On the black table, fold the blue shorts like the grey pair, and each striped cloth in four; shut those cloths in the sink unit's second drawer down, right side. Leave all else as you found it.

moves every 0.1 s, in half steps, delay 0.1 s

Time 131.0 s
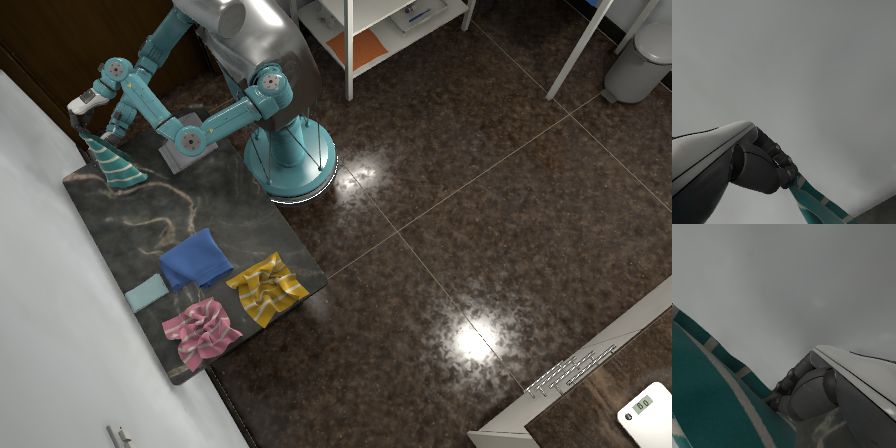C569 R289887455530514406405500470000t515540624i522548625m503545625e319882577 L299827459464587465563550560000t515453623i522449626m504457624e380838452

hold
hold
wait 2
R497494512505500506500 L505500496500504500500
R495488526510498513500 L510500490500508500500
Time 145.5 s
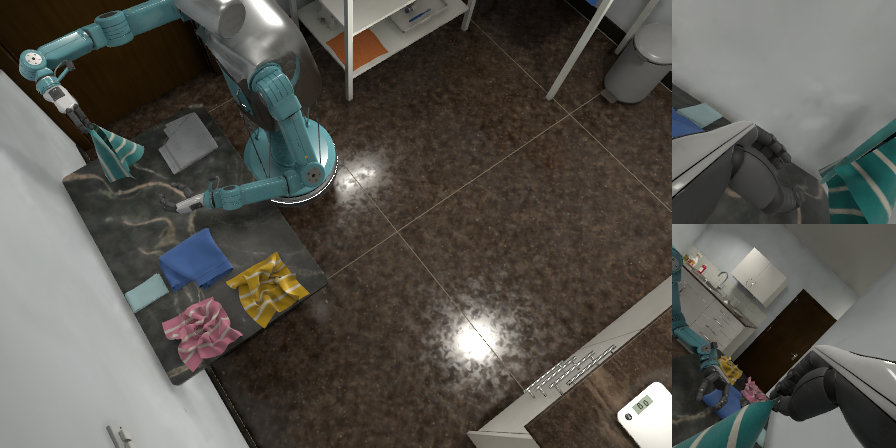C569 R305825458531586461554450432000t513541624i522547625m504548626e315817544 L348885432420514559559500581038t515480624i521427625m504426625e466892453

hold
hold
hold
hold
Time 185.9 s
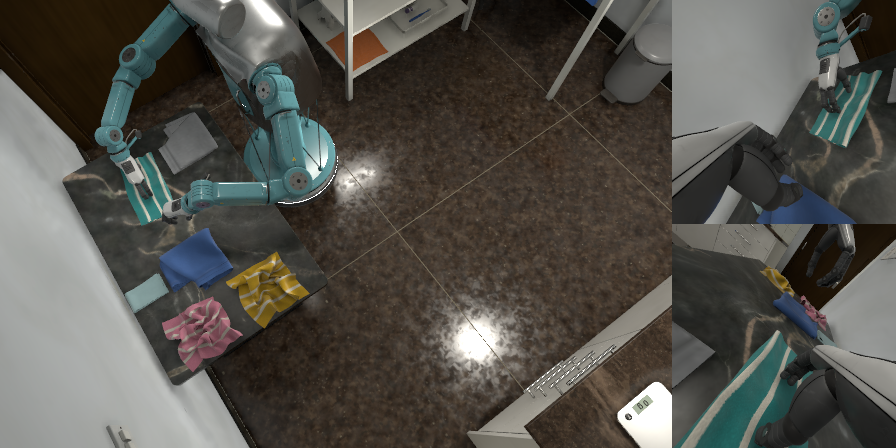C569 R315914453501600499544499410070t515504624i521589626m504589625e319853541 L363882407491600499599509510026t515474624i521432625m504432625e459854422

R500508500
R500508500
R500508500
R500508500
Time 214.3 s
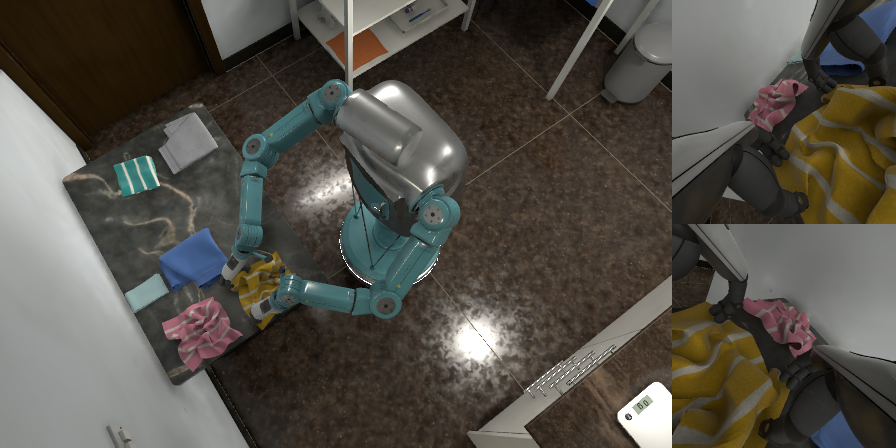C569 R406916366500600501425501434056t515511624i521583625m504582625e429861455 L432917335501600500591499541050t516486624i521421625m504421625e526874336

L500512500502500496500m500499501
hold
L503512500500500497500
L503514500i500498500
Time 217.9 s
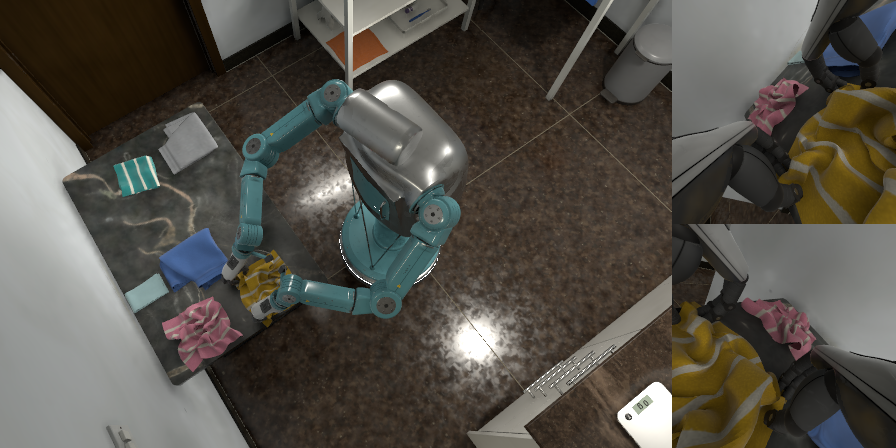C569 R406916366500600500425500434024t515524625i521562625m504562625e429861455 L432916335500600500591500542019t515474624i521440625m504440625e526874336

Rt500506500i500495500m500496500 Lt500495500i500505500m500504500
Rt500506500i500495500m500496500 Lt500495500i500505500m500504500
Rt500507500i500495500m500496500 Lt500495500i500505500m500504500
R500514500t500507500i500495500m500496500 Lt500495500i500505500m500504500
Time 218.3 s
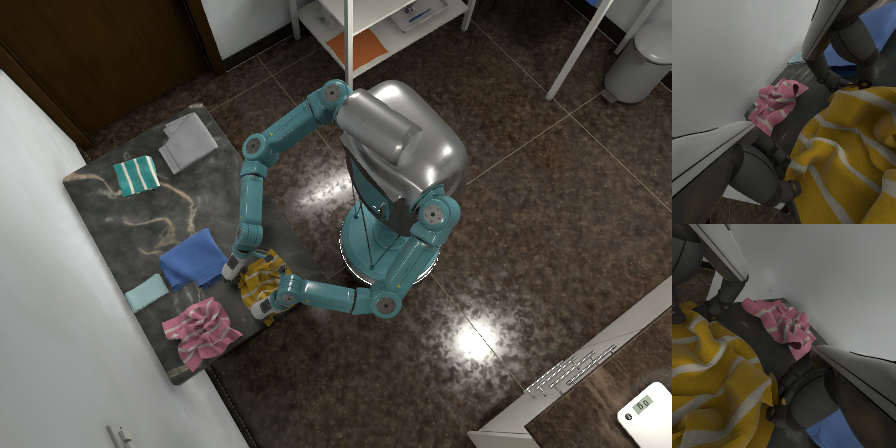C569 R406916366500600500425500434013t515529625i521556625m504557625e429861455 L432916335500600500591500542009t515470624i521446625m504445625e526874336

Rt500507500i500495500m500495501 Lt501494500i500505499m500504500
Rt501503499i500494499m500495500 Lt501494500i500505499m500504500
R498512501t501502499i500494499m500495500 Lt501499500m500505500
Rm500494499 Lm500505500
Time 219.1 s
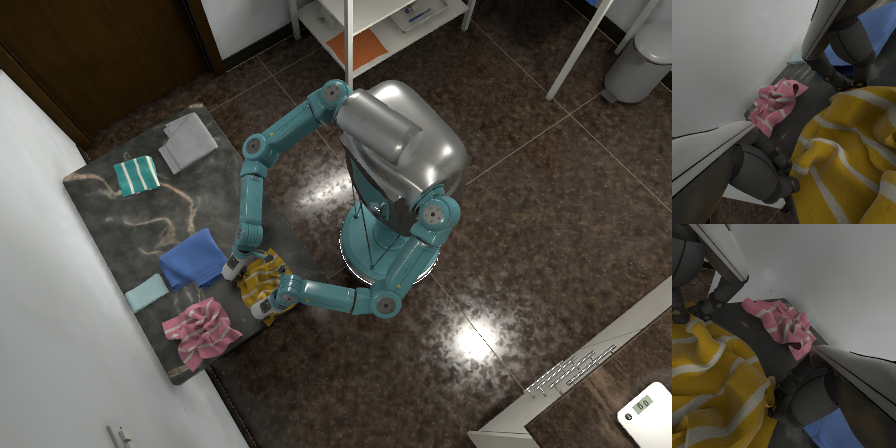C569 R406916366500600500425500434002t514533625i521549625m504551625e429861455 L432916335501600500591499542000t515465625i521451625m504450625e526874336

hold
hold
R498510501500500500500 L502510499
R500498503500498500500 L502498499
R500482503500494500500 L502482499500498500500
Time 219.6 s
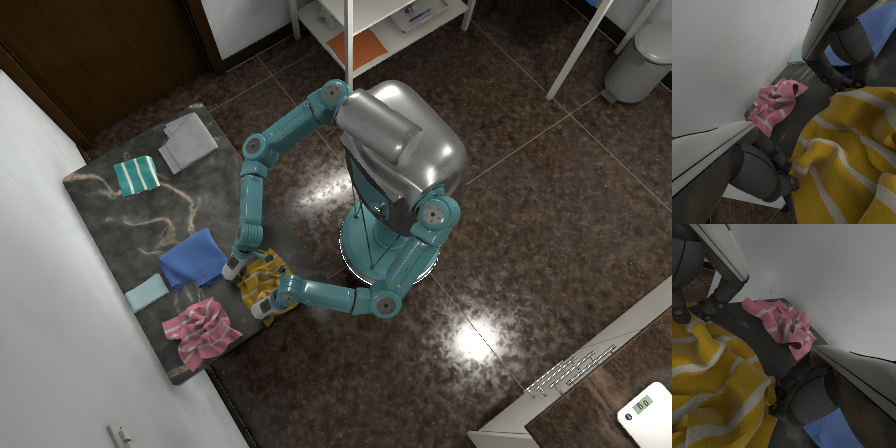C569 R406916366500600500425500434001t514534625i521550625m503551625e429862455 L432916335501600500591499542000t515464624i521450625m504450625e526874336

R501464504500490500500 L502464499
R501452507498490501500 L502452499501496502500
R497448510 L500446500
R495446514500498500500 L500444503500500500500
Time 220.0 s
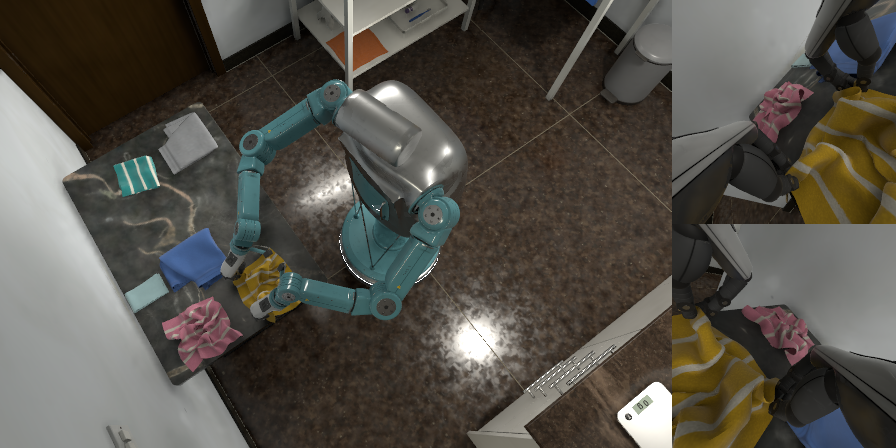C569 R406910367500600500429500429001t515535624i521551625m503551625e427859458 L432910335500600501590499543000t515463624i521450625m504451624e525873335

R495444519 L499444506
R492444526 L499446506
R491450527e484472525 L499450506
R490456526e486472524 L499456506
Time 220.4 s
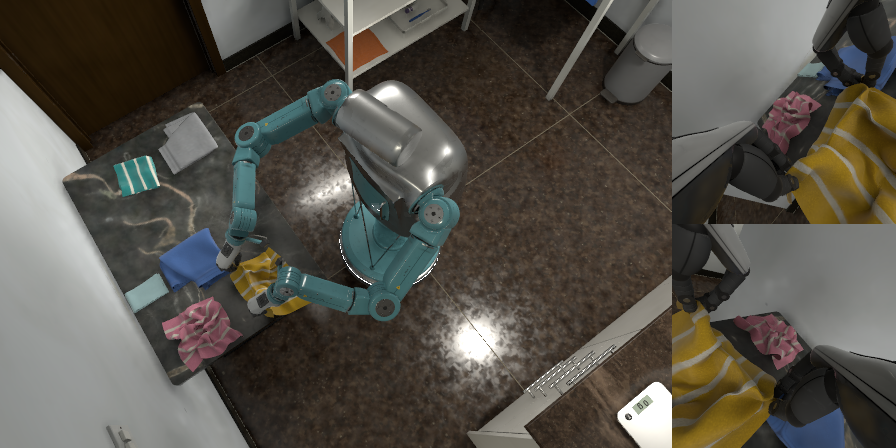C569 R405898371499600500430499429001t515535624i521551625m503551625e424854462 L432898336500600501590500543000t515463624i521450625m504451624e523868333

R491464525 L499464506
R492472522 L499472506
R495484514 L500486503
L500496500
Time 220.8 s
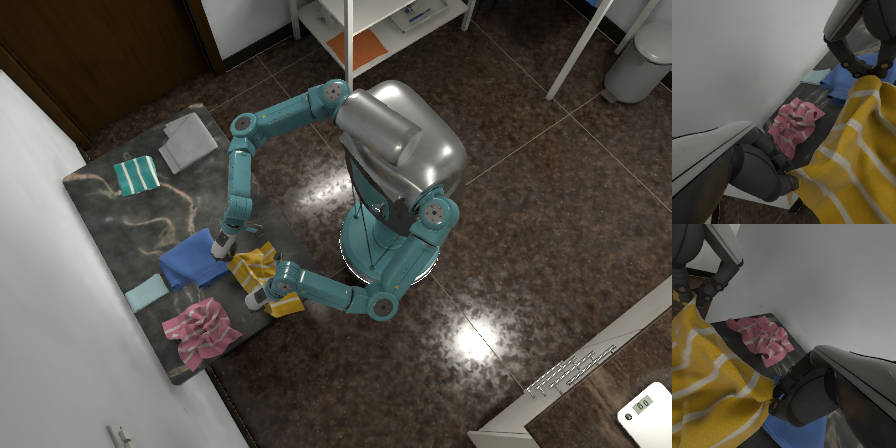C569 R403889376499600500430499429001t515535624i521551625m503551625e421850467 L432889337500600501590499543000t515463624i521450625m504451624e521865333

hold
hold
hold
hold
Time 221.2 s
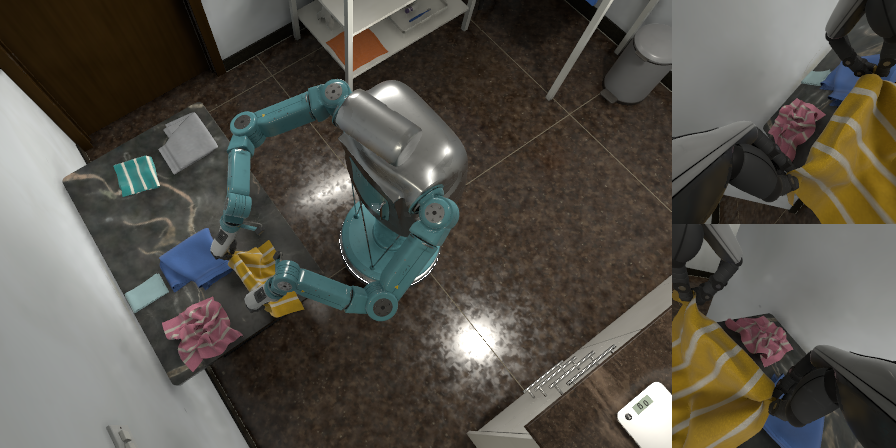C569 R403888377500600500430500429001t515535624i521551625m503551625e421849468 L432889337500600501590499543000t515463624i521450625m504451624e521865332

hold
hold
R498484504 L500482503498500501500
R496464508498500501500 L499464506498500504500
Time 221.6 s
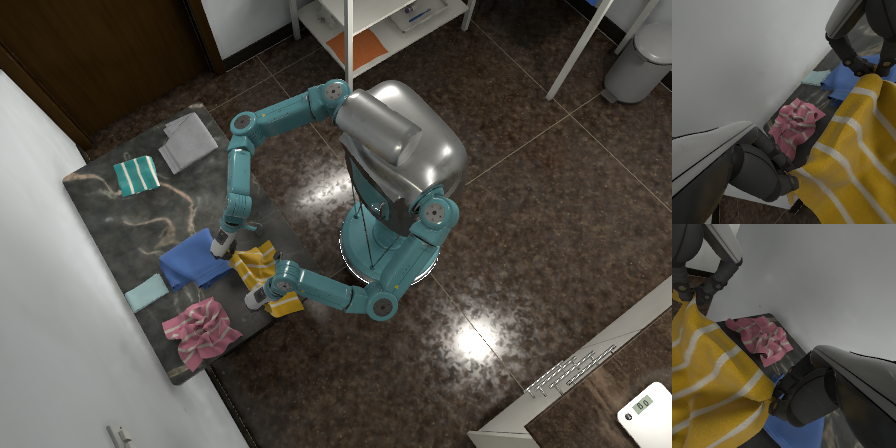C569 R403889377500600500430500429001t515535624i521551625m503551625e421849468 L432889337500600501590499543000t515463624i521450625m504451624e521865332

R494450512495500504500 L499450508496500505500
R494446515495500504500 L499444508496500505500
R492436519495500504500 L499434511496500505500e487470493
R490430523495500504500 L498430514496500505500e485466494
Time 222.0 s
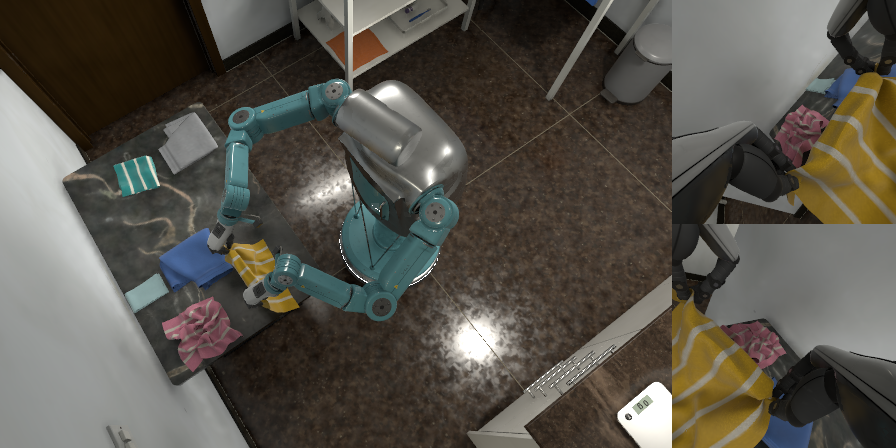C569 R402879379497600497430496429001t515535624i521551625m503551625e420846470 L432879338497600498590504543000t515463624i521450625m504451624e520861332

R488428524 L496428518498500504500e480464500
R487430525 L493430521
R487438525 L492438519
R486446524 L491444517
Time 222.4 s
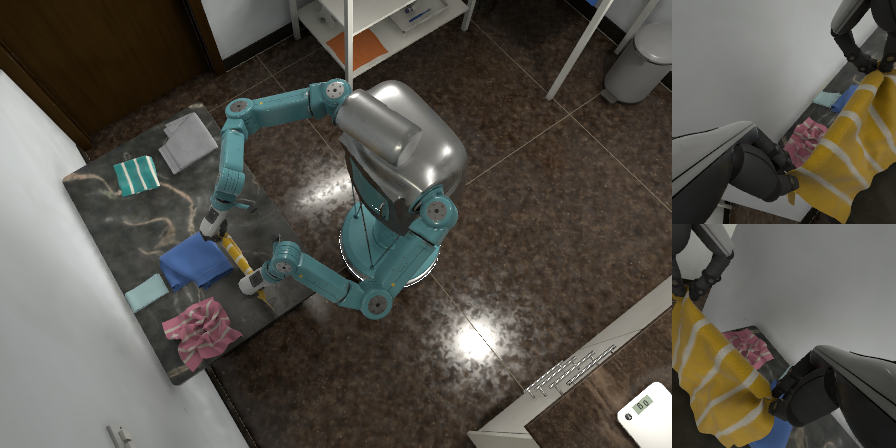C569 R400864384496600495430494429001t515535624i521551625m503551625e418839474 L431863342494600497590507543000t515463624i521450625m504451624e515853332

R488454520 L491452517
R491462517i499492497 L492462516
R494478512 L496480508
hold
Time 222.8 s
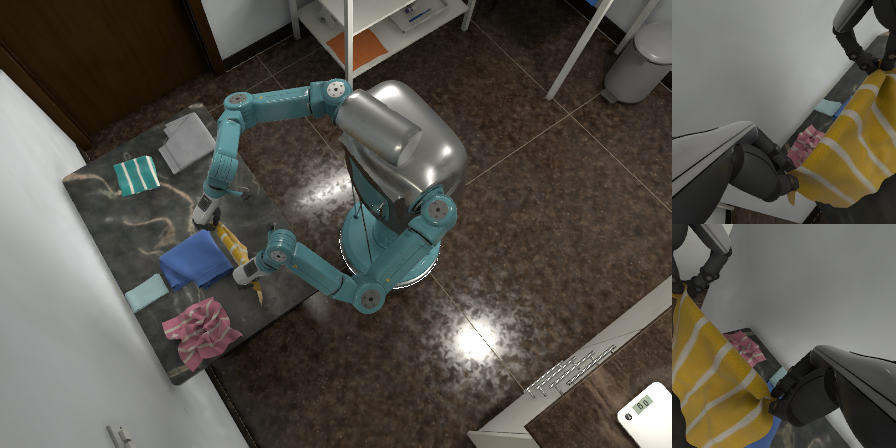C569 R397853389496600495430494429000t515535624i521551625m503551625e417834477 L429853346494600497590507543000t515463624i521450625m504451624e510847334

Rm501497499
hold
L500500500
hold
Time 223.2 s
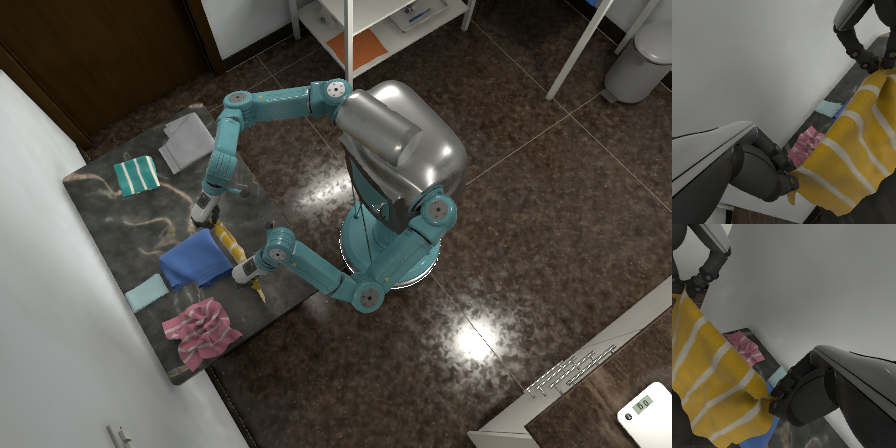C569 R397852390496600495430494429000t515536624i521551626m504550625e417834477 L429852346494600497590507543000t515463624i521450625m504451624e510846335

hold
hold
hold
hold
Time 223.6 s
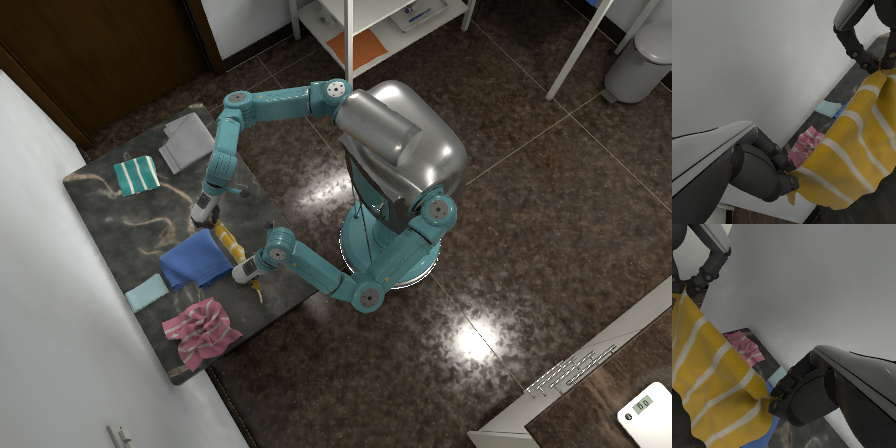C569 R397852390496600495430494429000t515536624i521551626m504550625e417834477 L429852346494600497590507543000t515463624i521450625m504451624e510846335

hold
hold
hold
hold
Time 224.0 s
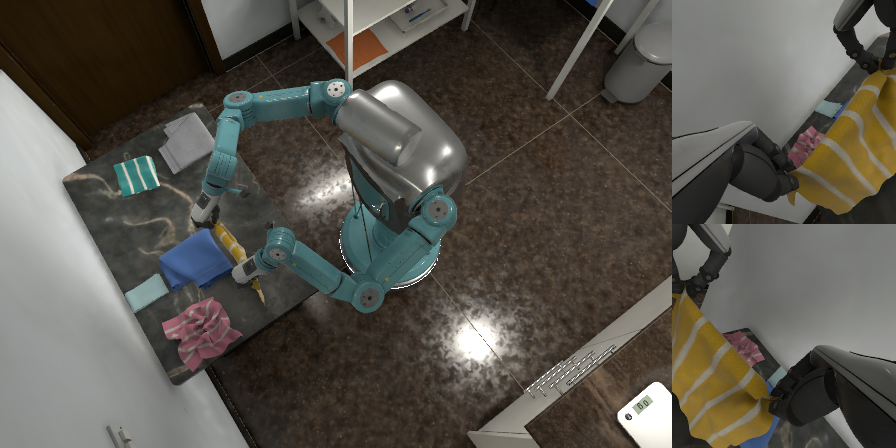C569 R397852389496600495430494429000t515536624i521551626m504550625e417834477 L429852346494600497590507543000t515463624i521450625m504451624e510846335

hold
hold
hold
hold
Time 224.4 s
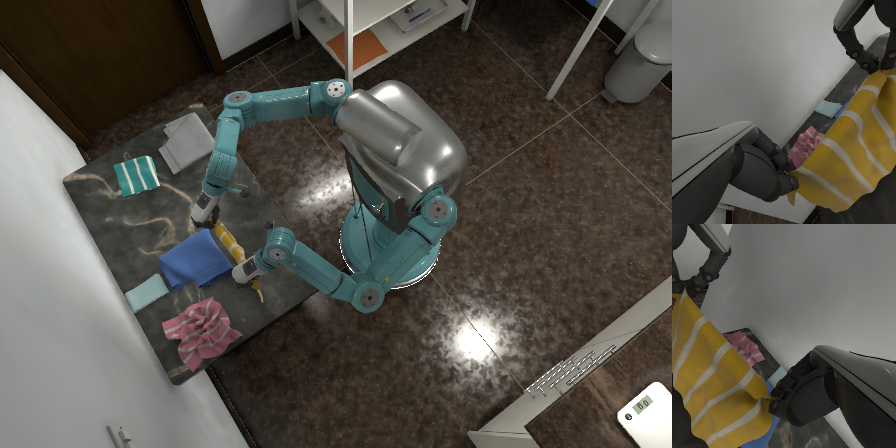C569 R397852389496600495430494429000t515536624i521551626m504550625e417834477 L429852346494600497590507543000t515463624i521450625m504451624e510846335

hold
hold
hold
hold
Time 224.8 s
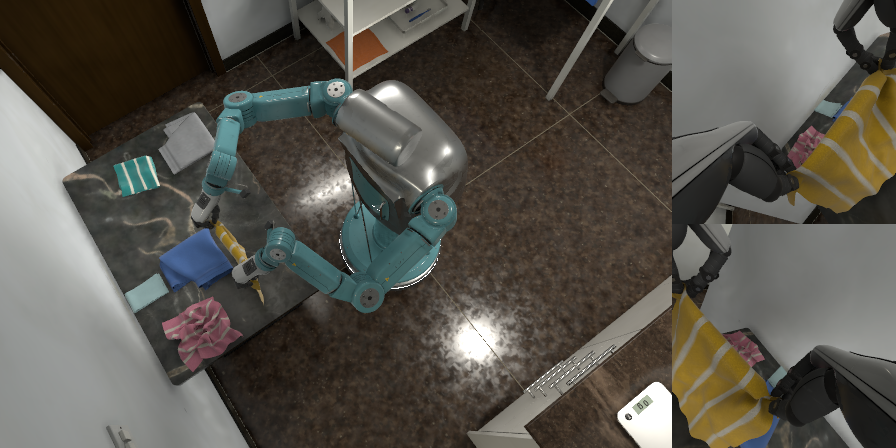C569 R397852389496600495430494429000t515536624i521551626m504550625e417834477 L429852346494600497590507543000t515463624i521450625m504451624e510846335

hold
hold
hold
hold
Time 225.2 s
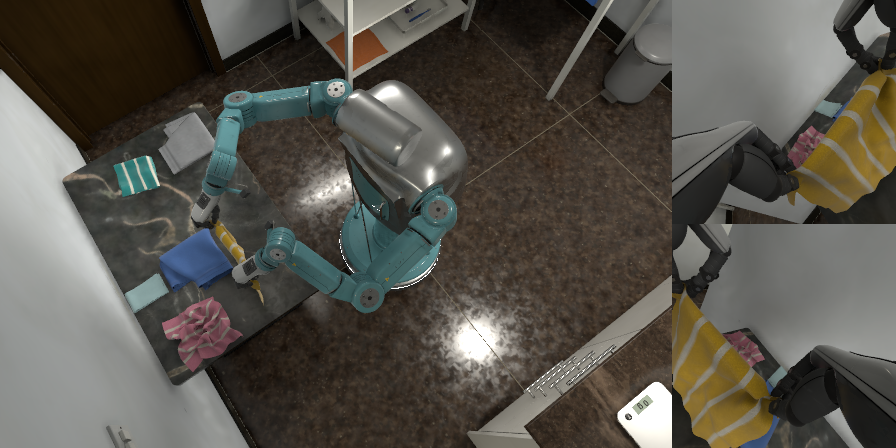C569 R397852390496600495430494429000t515536624i521551626m504550625e417834477 L429852346494600497590507543000t515463624i521450625m504451624e510846335

R487500490e501492494 L487500490e499484496
R475500481 L475500481e498472494
R471500479 L473500478502498499500e494474499
R475500481502498499500 L475500481
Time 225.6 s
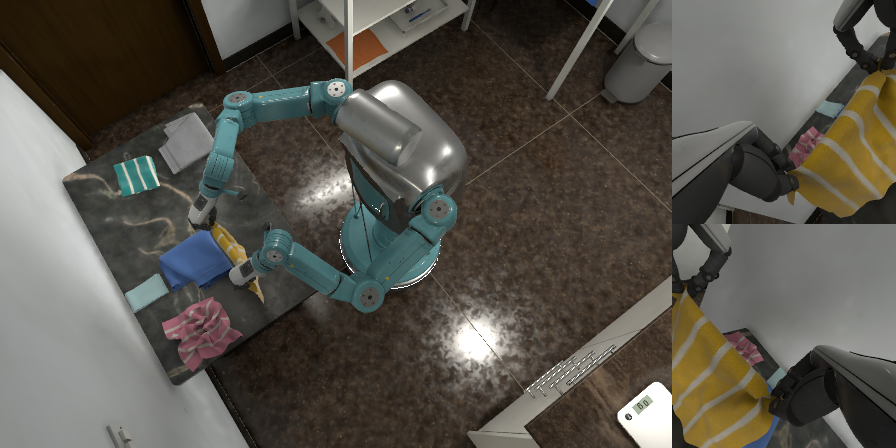C569 R394852388496600496430494429000t515536624i521551626m504550625e417833475 L426852344494600497590507543000t515463624i521450625m504451624e509843334

R481502485 L478502484502500499500
R483504488 L482502486
R485504491 L487502490500500497500
R491502495502500499500 L489504493
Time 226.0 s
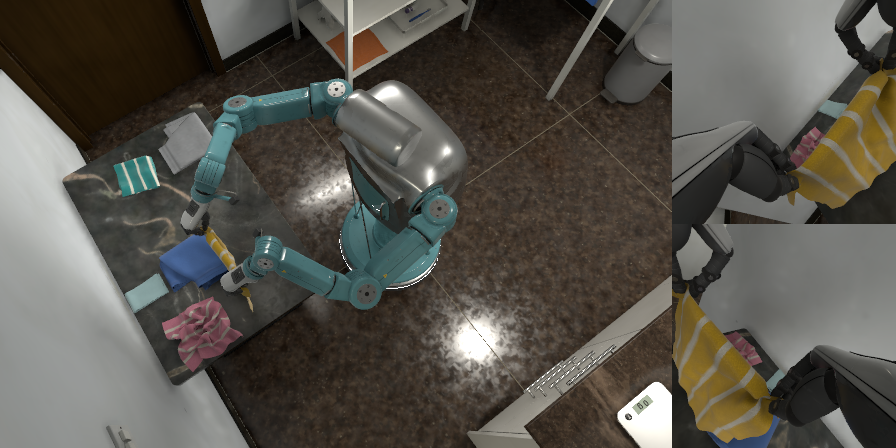C569 R390853384497600496431495428000t515536624i521551626m504550625e418832471 L421853340496600498590505544000t515463624i521450625m504451624e507840335

R499506498 L496508498
R505512504 L505512504
R512520509 L515518509
R518526514 L520526512
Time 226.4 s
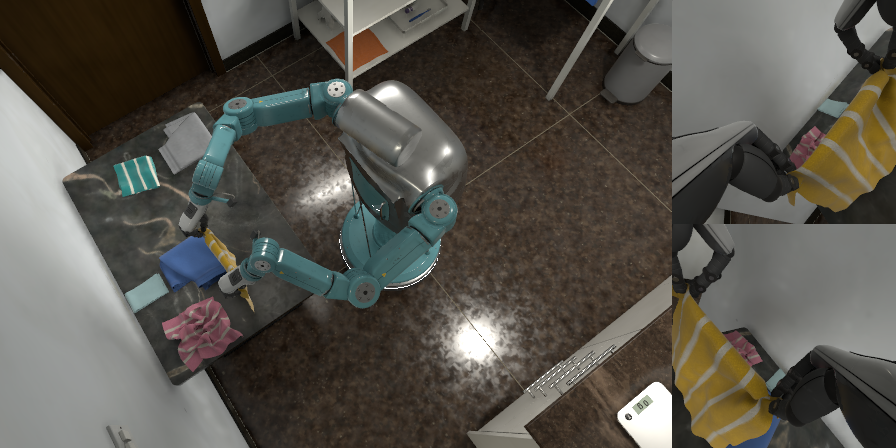C569 R389854384497600497431496428000t515536624i521551626m504550625e418833470 L420854340496600498590504544000t515463624i521450625m504451624e507841336

R521528517 L521528514
R521528517 L522528516
R522526518 L524528517
R525526516 L524526517
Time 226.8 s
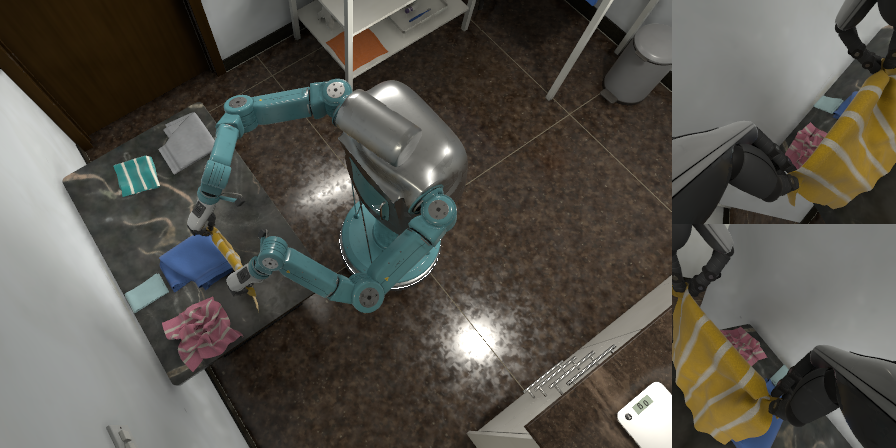C569 R393860387497600497431496428000t515536624i521551626m504550625e418837475 L425860343496600498590504544000t515463624i521450625m504451624e510846334

R525524519 L525524519
R526524520 L528524519
R527522522 L529522521
R532520521 L530520522
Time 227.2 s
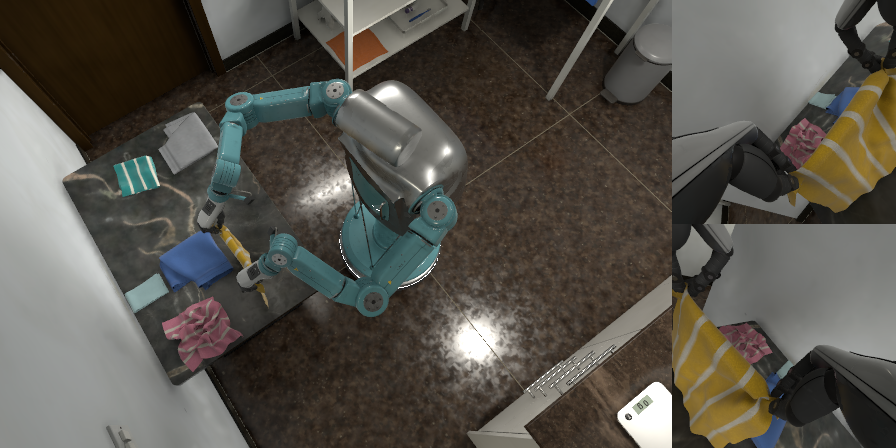C569 R399865391497600497431496428000t515536624i521551626m504550625e418840480 L430865347496600498590504544000t515463624i521450625m504451624e514852332

R531518524e501504524 L531520524
R531518524e501502524 L531520524
R531522524 L532520521
R530526522 L530524519
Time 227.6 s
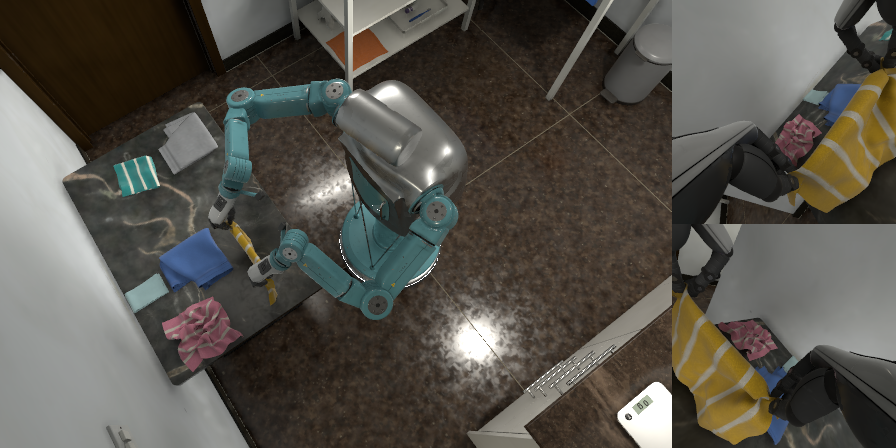C569 R406870396497600497431496428000t515536624i521551626m504550625e418842486 L437870352496600498590505544000t515463624i521450625m504451624e517856331

R529526521 L527526522
R528526519 L527528522
R526528520 L528528519
R526528520 L526528518
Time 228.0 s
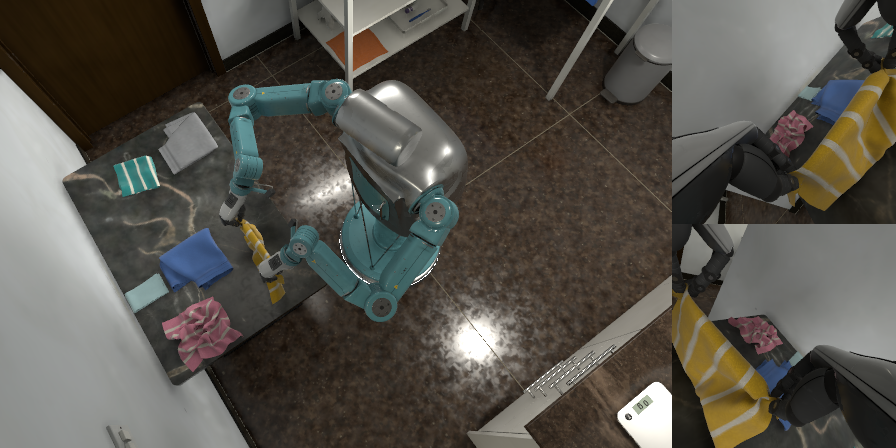C569 R412875400497600497431496428000t515536624i521551626m504550625e419845490 L443875357496600498590504544000t515463624i521450625m504451624e521861331

R525528519 L525528519e516516495
R524528517 L524528517
R522528516 L524528517
R522528516 L522526516
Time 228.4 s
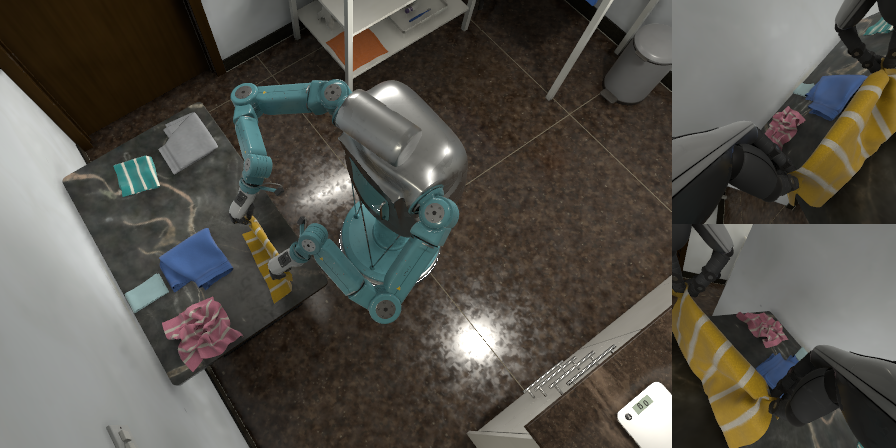C569 R417881404497600497431496428000t515536624i521551626m504550625e420848494 L449881361496600498590504544000t515463624i521450625m504451624e524865330

R522526516 L521526514
R519526515 L518528514
R518526514 L518526514
R517524512 L518524514
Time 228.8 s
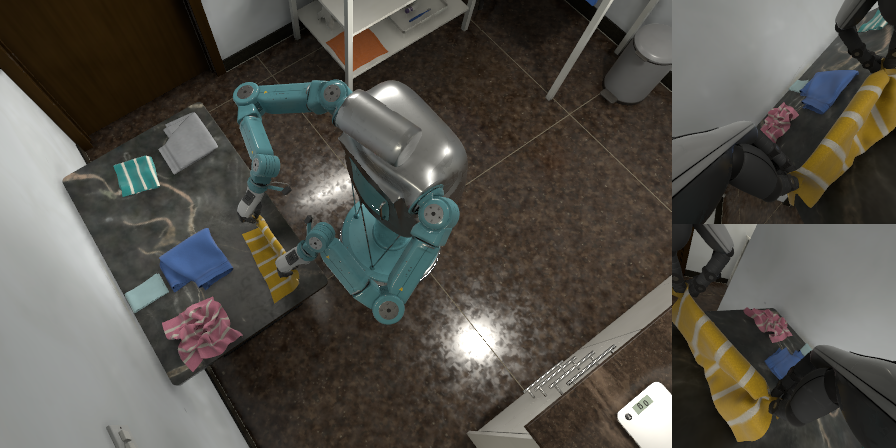C569 R422887408497600497431496428000t515536624i521551626m504550625e421851497 L454887364496600498590504544000t515463624i521450625m504451624e528869331

R517522512 L517524512
R514522512e505504506 L516522511
R513522510e503502508 L514522512
R514520512 L513520510
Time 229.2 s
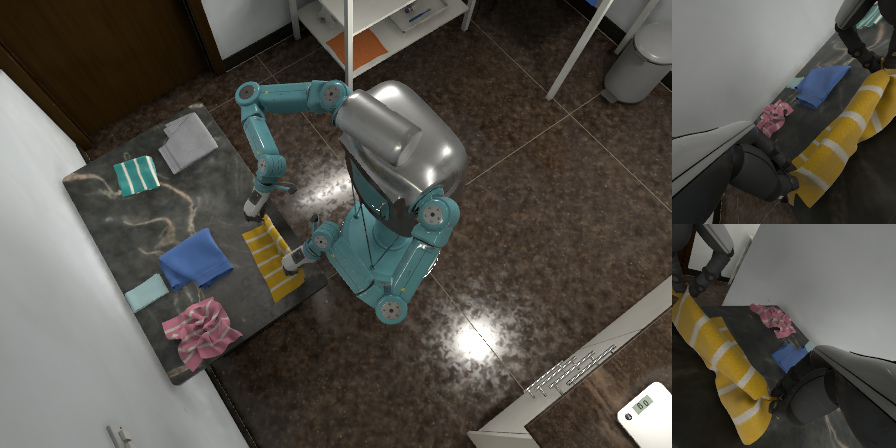C569 R426892410497600497431496428000t515536624i521551626m504550625e422853500 L457892367496600498590504544000t515463624i521450625m504451624e531873331

R513520510 L513518510
R513520510 L513518510
R512518509 L512520509
R512518509 L511518507
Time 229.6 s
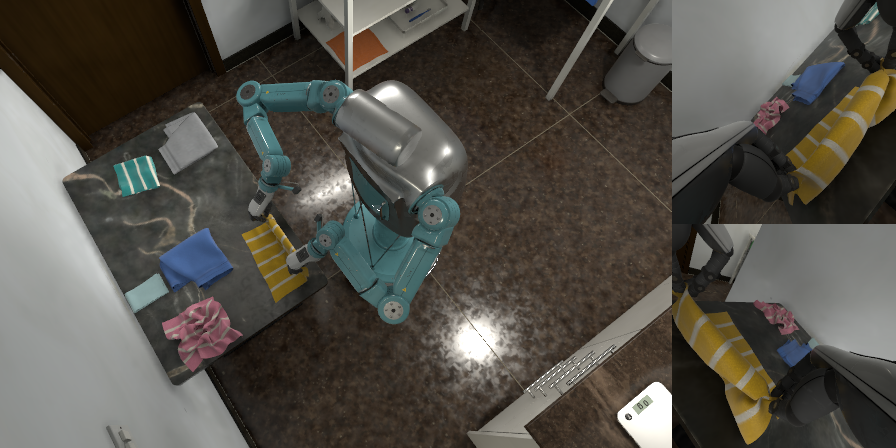C569 R429897413497600497431496428000t515536624i521551626m504550625e423855502 L460897369497600498590504544000t515463624i521450625m504451624e533875332

R511516507 L511516507
R511516507 L511516507
R506510505 L506510505
hold
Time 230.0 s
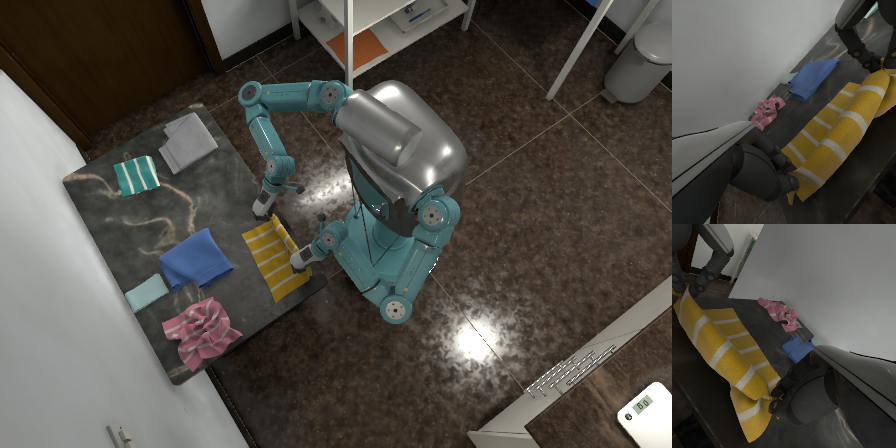C569 R431900414497600497431496428000t515536624i521551626m504550625e424857503 L463900370497600498590504544000t515463624i521450625m504451624e535877333

hold
L500500500
hold
hold
R498500501
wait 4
R496500498498502504500 L494500495498502504500
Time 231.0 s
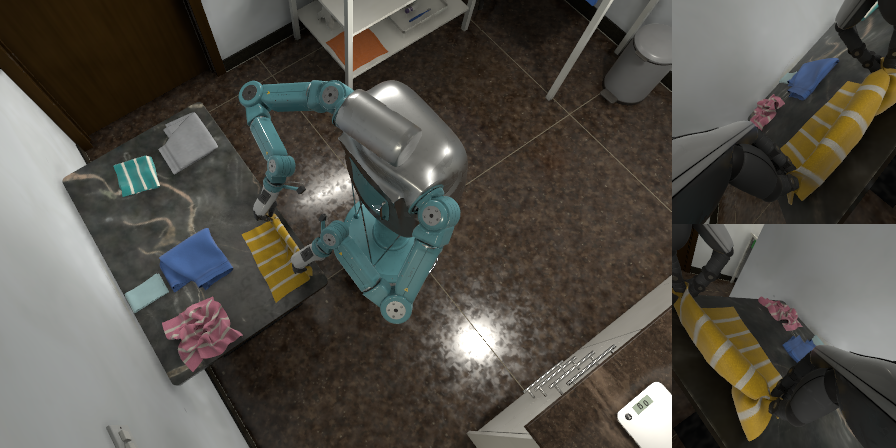C569 R431901415497600497431496428000t515536624i521551626m504550625e424857503 L463901371497600498590504544000t515463624i521450625m504451624e535878333

R492500496495504506500 L489502489498502507500
R492502493493504508500 L486502485496502508500
R491502495493504508500 L483502485496502511500
R491502495492506509500 L482502484496504511500
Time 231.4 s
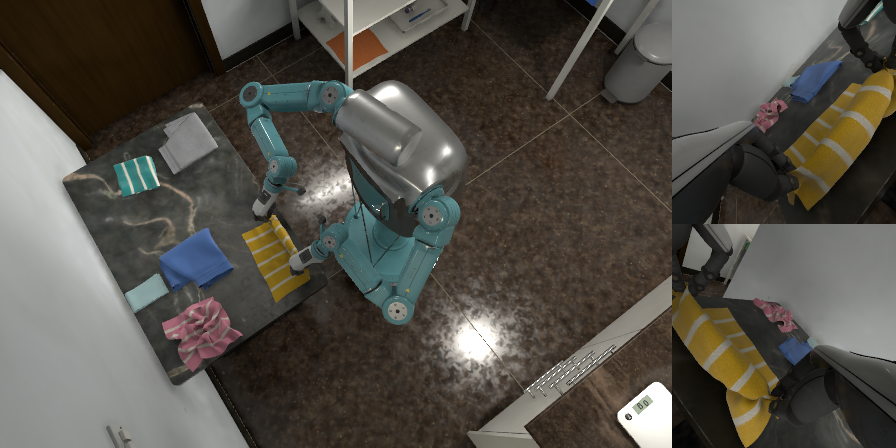C569 R430901413493600494429490430000t515536624i521551626m504550625e424858503 L460901368491600496590510542000t515463624i521450625m504451624e537877332

R489504493492506509500 L482504484494504512500
R489506493490506510500 L481504482493504513500
R487506493489508511500 L478506482494504515500e515496491
R485508491490508510500 L477510480495506514500
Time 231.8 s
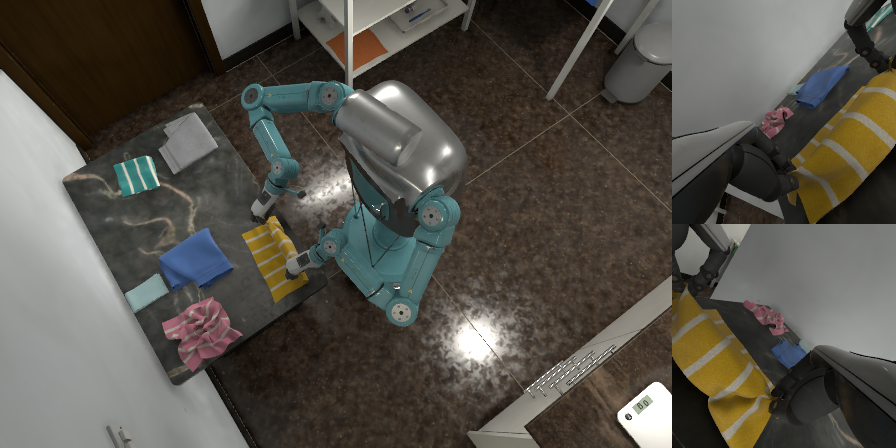C569 R427902412485598487427480435000t515536624i521551626m504550625e425860503 L455902365482598492590520539000t515463624i521450625m504451624e539878331

R484510489492508509500 L474512477496506511500
R484516489493508511500 L470516475496504511500
R483522491495508509500 L470520475496504511500
R485524491493508508500 L477524480496506511500
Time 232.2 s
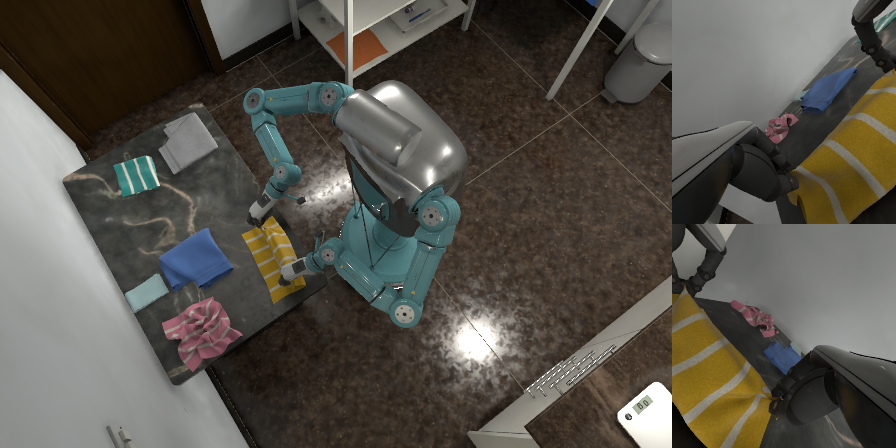C569 R423905409477596483425471441000t515536624i521551626m504550625e427864502 L449904360473596490589529535000t515463624i521450625m504451624e542877329

R489524493495508506500 L483524485498506507500
R495522496502508496500e500506487 L493522491502504496500
R500520500509508485500e494496482 L498520497506502485500
R498516501512506483500 L501516502507502479500
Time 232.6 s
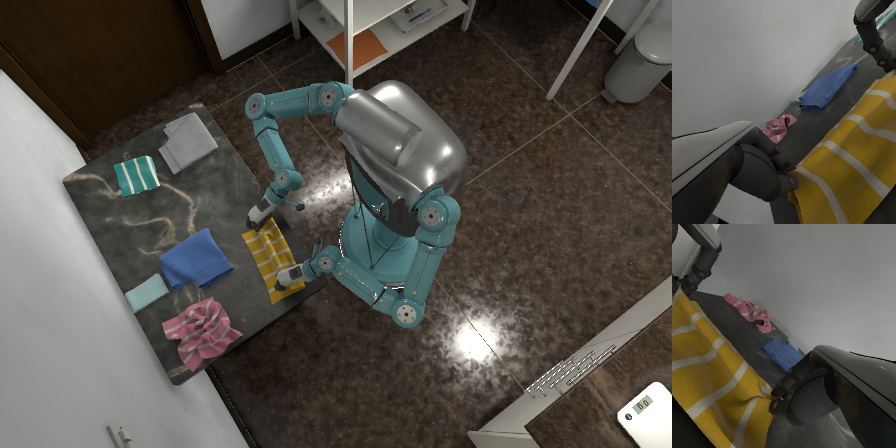C569 R421910408476596483421471445000t515536624i521551626m504550625e428867500 L446909357472596491590529532000t515463624i521450625m504451624e544878329

R500514503512504483500 L501514502507502479500
R501510502512502483500 L501512502505502481500
R501510502511500484500 L500510500506500482500
R500508503510500487500 L500508500505500484500
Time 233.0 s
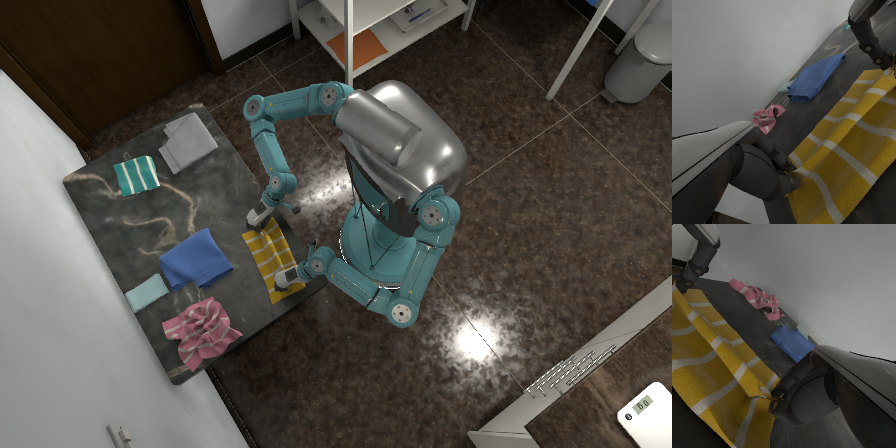C569 R422913409488599492417486446000t515536624i521551626m504550625e427866497 L447913358487599496594514531000t515463624i521450625m504451624e539876329

R501506502509500488500 L501506502505500484500e482486496
R501504502509500488500 L501506502505500486500
R501504502507500489500 L503504500504500489500
L502502499502500493500
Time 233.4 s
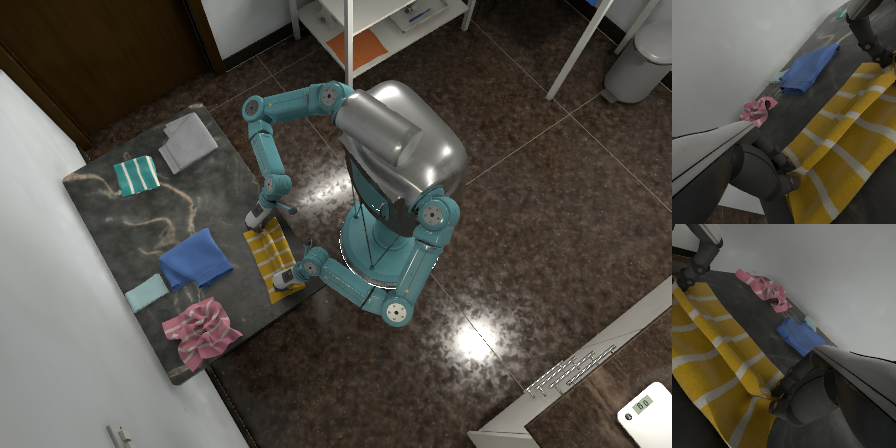C569 R422914409497600499416497445000t515536624i521551626m504550625e426865495 L447914358498600499595502532000t515463624i521450625m504451624e535874329

hold
L500500500
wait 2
R500502500 L500502500
R500506500 L502506499
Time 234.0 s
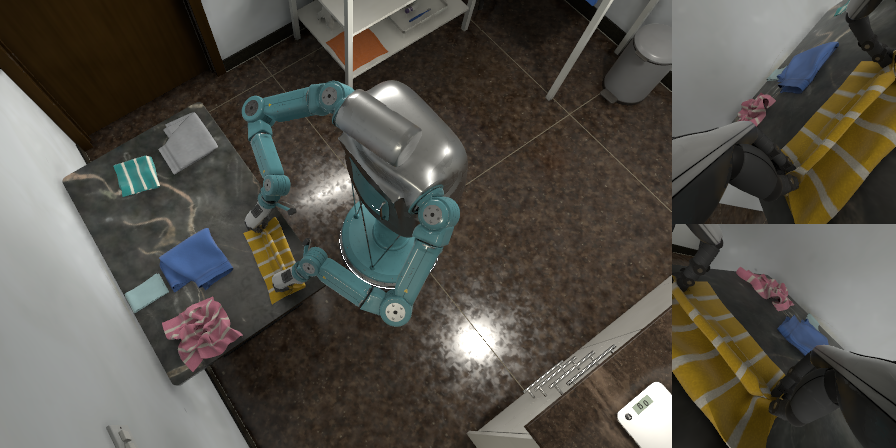C569 R423914409499600500416499445000t515536624i521551626m504550625e426865495 L447914358500600500595500532000t514463624i521450625m504451624e534873330

R500508500 L502508499
R498506501 L500508500
R498506501 L500508500
L500508500
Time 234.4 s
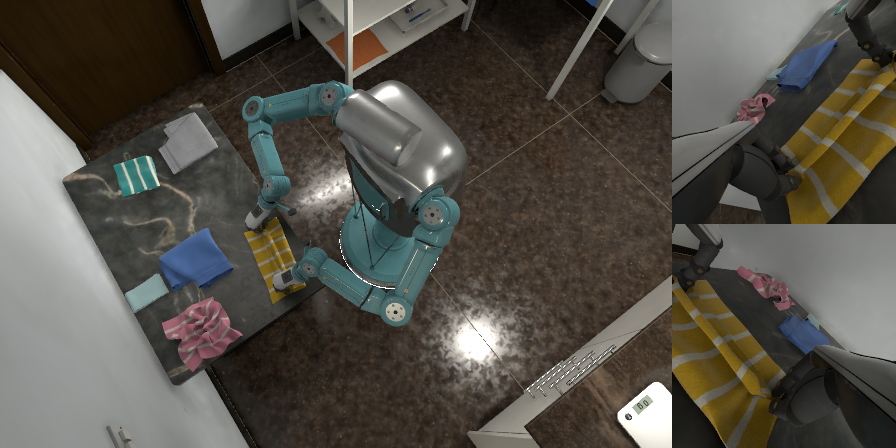C569 R423915409499600499416499445000t515536624i521551626m504550625e426866495 L447916358500600500595500532000t514463624i521450625m504451624e535874330

R501504502 L502508499
L500508500
hold
R498504501502500499500
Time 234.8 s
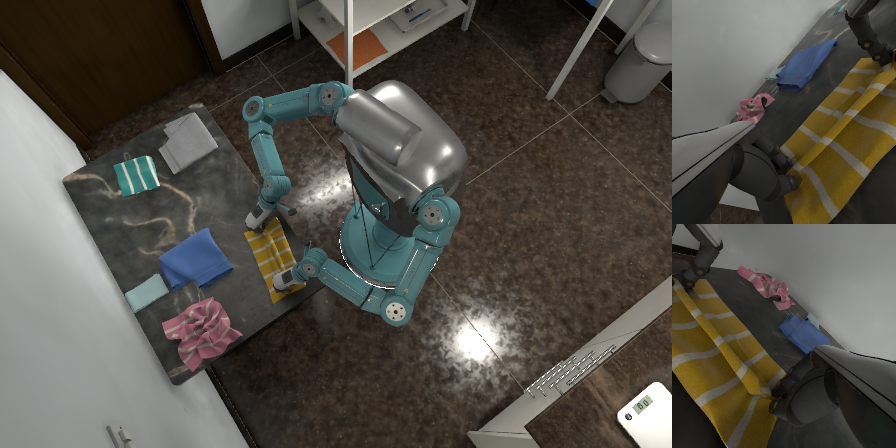C569 R423915409499600499416499445000t515536624i521551626m504550625e426866495 L447916358499600500595501532000t514463624i521450625m504451624e535874330

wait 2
Rt501510497 Lt502490497i500507497
Rt501502499i500501500m500506500 Lt501497499i500499500m500494501
Rt500487501i500518502m500517501 Lt501512500i500484501m500486501
Rt500477500i500527500m500529501 Lt501521500i500474501m500476501
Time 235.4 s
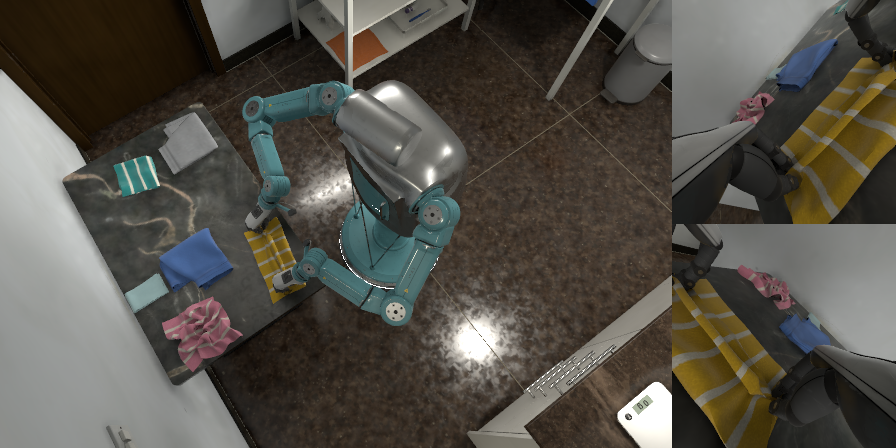C569 R423916409499600500416499445001t515536624i521551626m504551625e426866495 L447916358499600500595500532000t515463624i521450625m504450625e535874330

Rt500475500i500525500m500523500 Lt501524500i500474500m500478500
Rt500478499i500521498m500516499 Lt500521500i500473499m500478500
Rt500485498i500510499m500507499 Lt500515499i500479498m500481499
Rt500490498i500504499 Lt500511499i500484498m500485499
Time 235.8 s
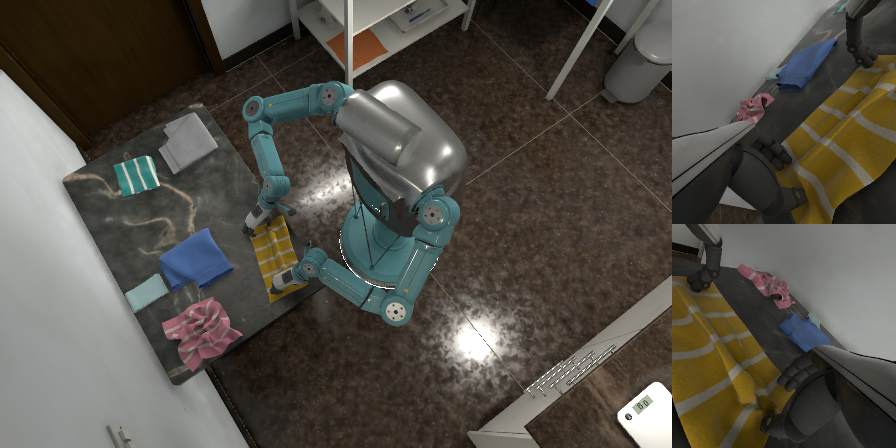C569 R423916409499600500416499445051t515513624i521579626m504578626e426866495 L447916358499600500595501532042t515483624i521426625m504426624e535874330

Rt500498500m500502500 Li500491499
Rt500505501i500499500 Lt500503501i500500501m500494501
Rt500507501 Lt500493501i500508502m500503502
Lt501488500i500512501m500506501
